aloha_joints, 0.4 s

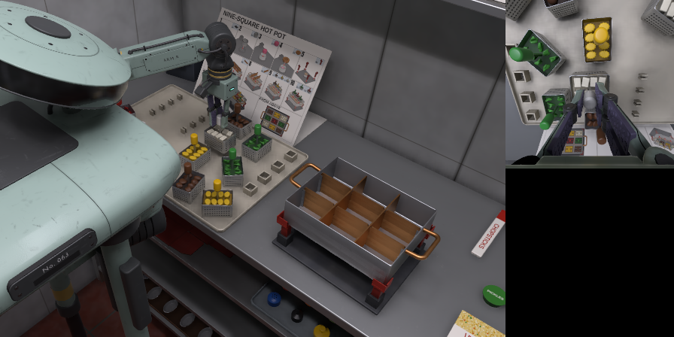R joints -74 105 77 103 -108 -99 -32, 671 164 116, 0 0 -100, 1 100 0, 18. Torso joints 617. Base. Camera -165 -603 945, 59 45 -66, 64 -77 4
[-1.295, 1.830, 1.340, 1.803, -1.879, -1.727, -0.554, 0.15, 0.617, 0.000, 0.000, 0.000]

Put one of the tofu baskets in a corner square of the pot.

[-1.180, 1.971, 1.233, 1.717, -2.032, -1.821, -0.646, 0.09, 0.618, 0.000, 0.000, 0.000]
